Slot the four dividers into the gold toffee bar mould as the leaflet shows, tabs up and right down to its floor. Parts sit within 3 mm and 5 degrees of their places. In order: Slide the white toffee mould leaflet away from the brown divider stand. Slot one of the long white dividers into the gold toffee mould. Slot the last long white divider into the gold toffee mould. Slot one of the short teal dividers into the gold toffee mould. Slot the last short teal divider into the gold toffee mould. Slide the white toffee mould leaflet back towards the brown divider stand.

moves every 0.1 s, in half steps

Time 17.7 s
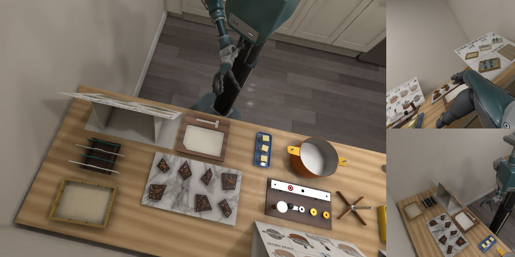C569 R556705377537518409417463459096t515488623i521606624m504606625r487607622l472604602e532681501

R501500497
B500500502
B500498507
B500496515
B500494523
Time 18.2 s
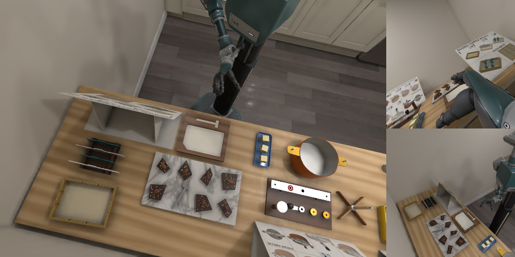C569 R557705377539517410418463457096t515488623i521606624m504606625r487607622l472604602e530681501

B500492531
B500490538
B500488545
B500487551
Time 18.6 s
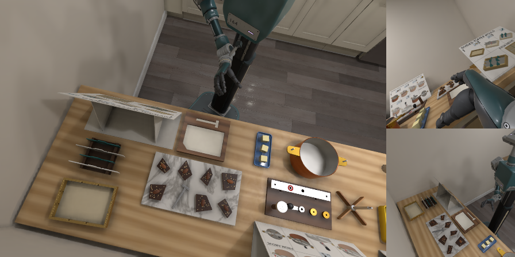C569 R559705378548517414422463449096t515488623i521606624m504606625r487607622l472604602e520681499

B500485557
B501484563
B501482569
B501481574
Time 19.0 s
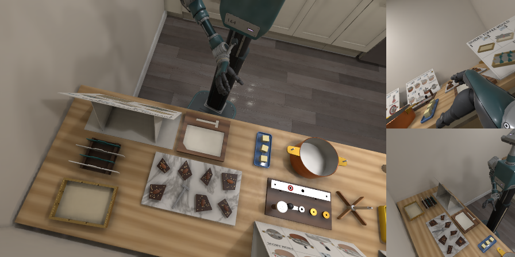C569 R562705382562517424432463437096t515488623i521606624m504606625r487607622l472604602e503681493

B500480578
B501479581
B501479584
B501478587
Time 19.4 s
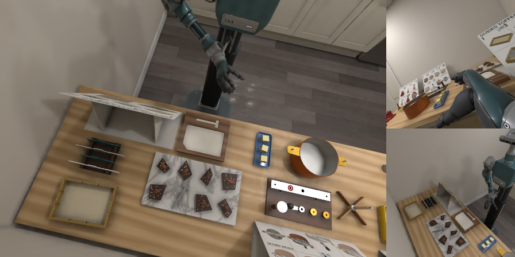C569 R566705387578517440448463423096t515488623i521606624m504606625r487607622l472604602e483681482

B501478589
B501477589
B502477589
B501477589
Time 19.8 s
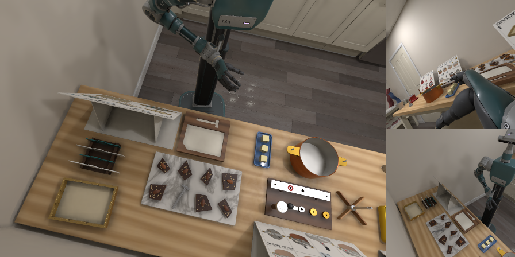C569 R568705393590517461469463412096t515488623i521606624m504606625r487607622l472604602e464681464

B501477589
B501478587
B501478584
B501479581
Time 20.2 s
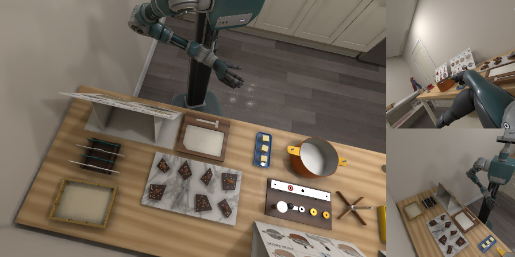C569 R569705399597517485492463408096t515488623i521606624m504606625r487607622l472604602e450681443

B501480578
B501482573
B501483568
B500484563
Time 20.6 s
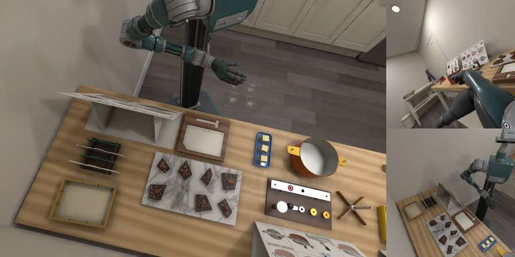C569 R569705404598517505512463408096t515488623i521606624m504606625r487607622l472604602e443681423

B500485558
B500487551
B500489544
B500490537
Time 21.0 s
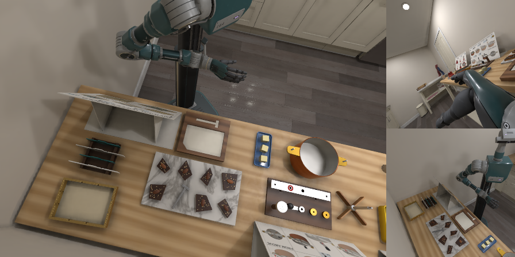C569 R567705408597517519524463410096t515488623i521606624m504606625r487607622l472604602e441681407

B500492530
B500494522
B500497514
B500498507
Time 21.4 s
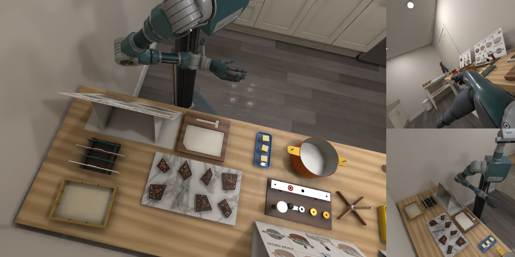C569 R567705410595517527531463413096t515488623i521606624m504606625r487607622l472604602e441681400

hold
hold
hold
E496500
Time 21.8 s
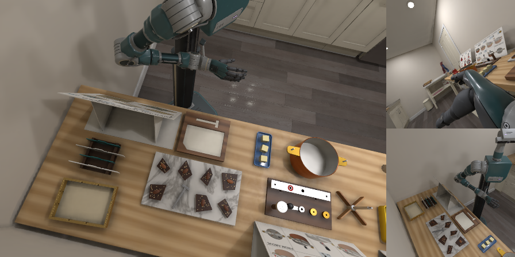C569 R567705410595517527532463413096t515488623i521606624m504606625r487607622l472604602e441681400

E481501
E454502
E422504
E391505
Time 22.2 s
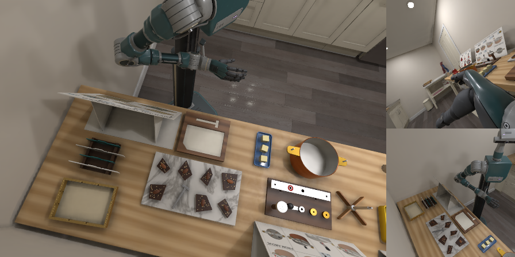C569 R567705410595517527532463413096t515488623i521606624m504606625r487607622l472604602e441681400

E365506
E345507
E334507
E331507
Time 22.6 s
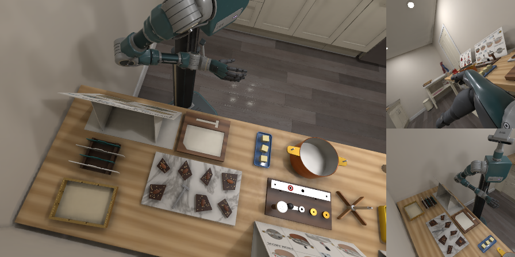C569 R567705410595517527532463413096t515488623i521606624m504606625r487607622l472604602e441681400

E338507
E354507
E377506
E407504
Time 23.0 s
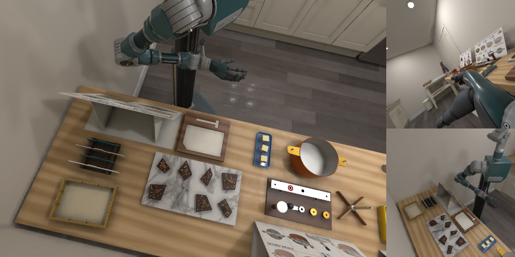C569 R567705410595517527532463413096t515488623i521606624m504606625r487607622l472604602e441681400

E442502
hold
hold
hold
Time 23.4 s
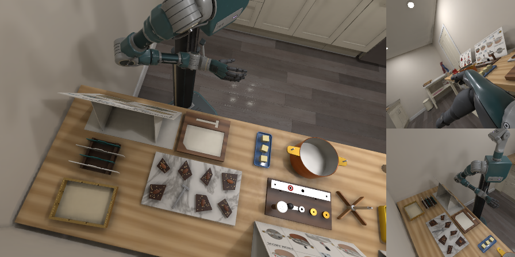C569 R567705410595517527532463413096t515488623i521606624m504606625r487607622l472604602e441681400

hold
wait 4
Ri501500500m501500500r500484501l500495502
Ri502500500r500456492l502471507
Ri502500500m502500500r502438465l506442491
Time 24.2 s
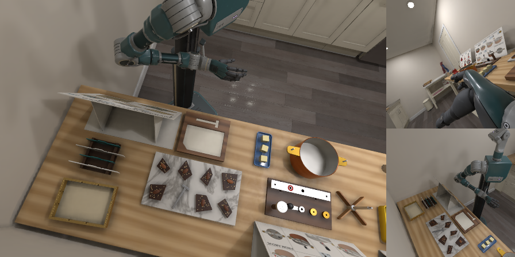C569 R567705410595517527532463413096t515488623i522605624m505606625r487587622l472595606e441681400

Rr503452448l507442463
Rr502478457l505467455
Rr501497480l501493467
Rr500500495l500500489
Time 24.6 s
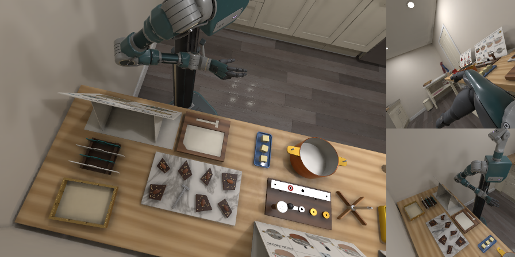C569 R567705410595517527532463413096t515488623i523606624m506606625r490540570l478539563e441681400

Rt500501500i501495501m500498500r500501496l500500495
R507496484494502502500t500507501i501490501m500493500
R513490463485504504500t500511501i500486501m500488500
R521484435475506505500t500515501i500488500m500488500
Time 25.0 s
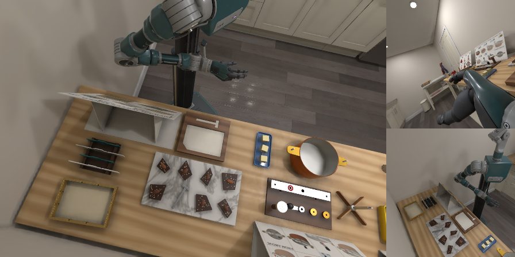C569 R568704405595521524531458415083t515497624i524593626m506597625r490540566l478539560e440681400

R526478413470508507500t500513500i500489500m500488500
R528474400464510510500t500512500i500489500m500488500
R528470397464510510500t500513500i500488500m500488500
R528470397464510510500t500513500i500490500m500488500
